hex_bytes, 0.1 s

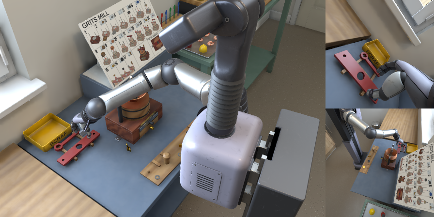R -319 946 863, 0 100 1, -84 0 55, 48, tips 12 9 104, 20 69 105, 6 70 105, -8 34 55. Base. Camera 1795, 0 69 73, 100 1 0

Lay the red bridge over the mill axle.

82181186E800800800680800800800800800800800800800800800800800800800
